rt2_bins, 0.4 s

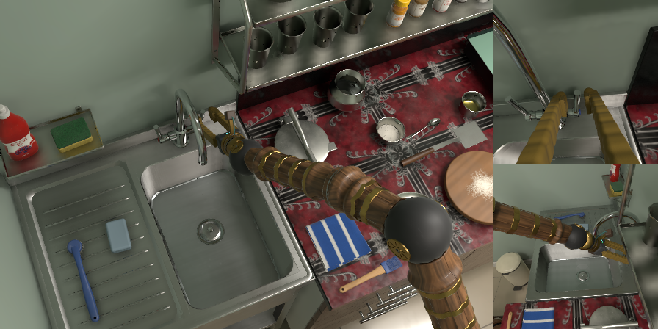R 1107 337 945, 80 5 -60, 6 -100 -1, 34. Camera 211 693 2584, 39 -22 -90, -39 -92 6

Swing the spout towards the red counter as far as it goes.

0 60 126 149 127 128 128 154
